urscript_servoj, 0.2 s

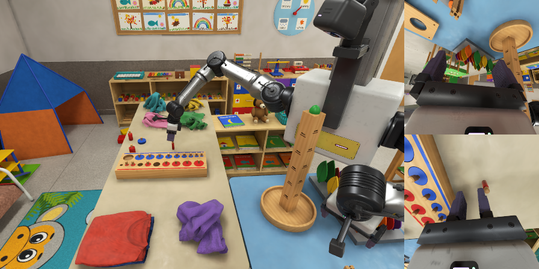R joints 45 109 -86 99 91 -40 37, 237 -710 106, 14 -14 -98, -70 -71 0, 26. L joints 92 41 -87 117 115 -102 -111, 381 162 287, -40 7 -91, -18 -98 0, 94. Torso joints 297. Base. Camera 885 141 754, -63 -59 -51, -69 73 0
servoj([0.7902, 1.9053, -1.5068, 1.7266, 1.5919, -0.7040, 0.6523]) # right
rq_move(185) # right
servoj([1.6047, 0.7207, -1.5214, 2.0472, 2.0150, -1.7808, -1.9394]) # left
rq_move(0) # left
set_torso([0.297])
set_base([0.000, 0.000, 0.0000])

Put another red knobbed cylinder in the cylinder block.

servoj([0.7857, 1.9403, -1.5639, 1.7223, 1.5651, -0.5935, 0.6439]) # right
set_base([0.000, 0.000, -0.0003])
